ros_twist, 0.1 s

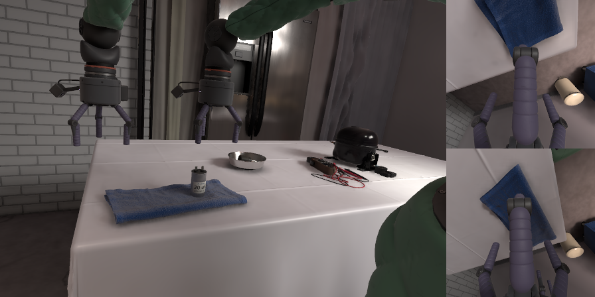R 576 217 163, 1 1 -100, -99 -12 -1, 102. L 628 469 146, 0 0 -100, -99 -12 0, 102. Camera -34 449 295, 89 -39 -22, -38 -92 9

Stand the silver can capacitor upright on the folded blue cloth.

right_twist: {linear: {x: -0.039, y: -0.028, z: 0.028}, angular: {x: 0.00, y: 0.00, z: 0.00}}
right_gripper: {position: 0.102}
left_twist: {linear: {x: 0.000, y: 0.000, z: 0.000}, angular: {x: 0.00, y: 0.00, z: 0.00}}
left_gripper: {position: 0.102}
